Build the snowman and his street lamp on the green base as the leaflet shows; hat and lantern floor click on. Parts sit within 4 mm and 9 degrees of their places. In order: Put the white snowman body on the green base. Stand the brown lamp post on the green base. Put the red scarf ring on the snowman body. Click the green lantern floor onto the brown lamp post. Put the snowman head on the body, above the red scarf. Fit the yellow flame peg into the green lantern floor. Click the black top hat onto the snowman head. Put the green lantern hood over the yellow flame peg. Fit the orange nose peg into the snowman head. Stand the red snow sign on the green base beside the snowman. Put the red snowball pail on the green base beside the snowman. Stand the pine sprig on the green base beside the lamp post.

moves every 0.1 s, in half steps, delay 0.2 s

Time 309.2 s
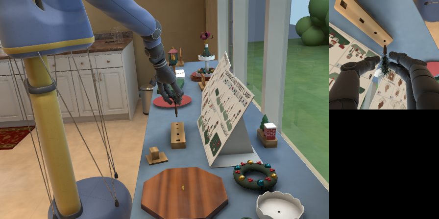C520 R505603565528593522438500578021t500478676i515521678m485522678e427462471

R493492606e604512538
R492494604e609512547
R492494607
R495494607
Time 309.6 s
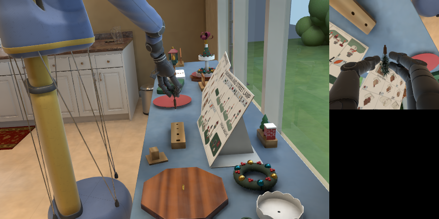C520 R504602588528593522438500579021t500478676i515521678m485522678e449465479

R493496606
R491496606
R491494606
R491494606502500499500
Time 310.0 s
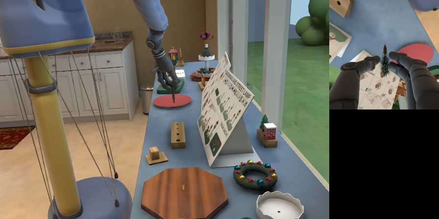C520 R503601612528593522438500579021t500478676i515521678m485522678e477468494

R489496604e586532597
R489498604e580540603
R489498604
R490496608
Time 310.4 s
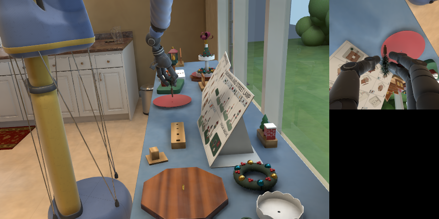C520 R502601635529593523438500579021t500478676i515521678m485522678e501473517

R492498607499500498500
R491498606e564510635
R488498605e554508633
R488498605e544508628
